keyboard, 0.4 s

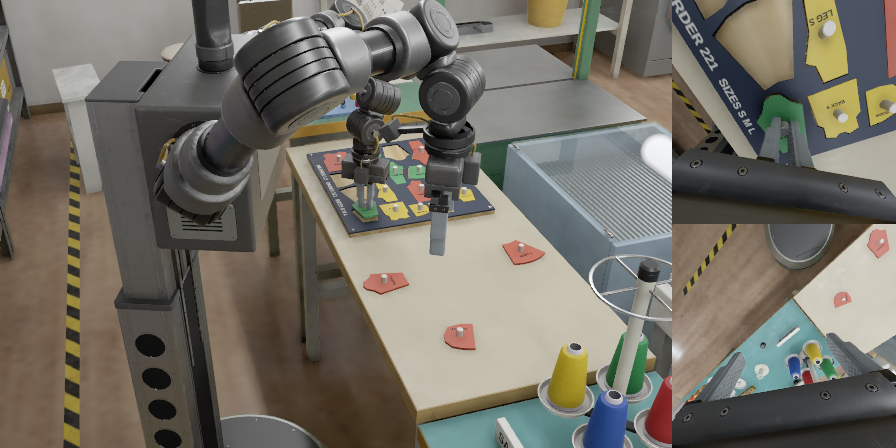R 145 599 940, 0 100 0, 23 0 97, 110. L 59 989 1656, 0 100 0, 94 0 -33, 11. Base. Camera 1033, -1 54 84, 100 1 0

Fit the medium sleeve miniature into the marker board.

L> f11 x11
